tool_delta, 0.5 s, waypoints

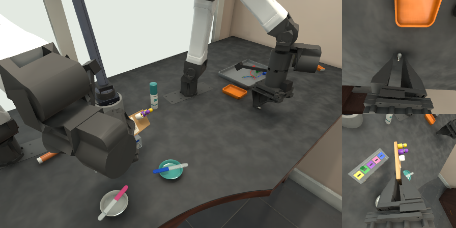R -90 304 358, 37 71 59, 87 -49 4, 8. L 300 428 613, 5 100 -7, 84 0 54, 24. Camera 447, 0 61 79, 100 0 0

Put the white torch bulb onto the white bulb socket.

R500500500500500500492 L501500507500500500500
